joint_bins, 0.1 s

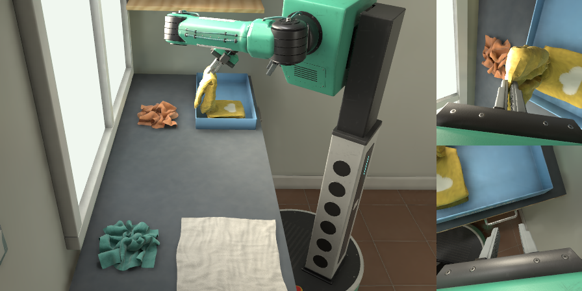R joints -14 37 -6 140 23 -93 1, 394 -305 944, 42 0 -91, 46 -86 21, 36. L joints 84 4 -107 101 56 -100 47, 530 -26 994, 47 34 -81, -66 -47 -58, 6. Torso joints 756. Base. Camera -444 1419 1782, 45 -70 -55, -83 -56 3

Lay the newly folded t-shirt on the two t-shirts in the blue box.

128 128 128 128 128 128 128 84 126 123 126 127 127 124 132 16 128 128 128 128
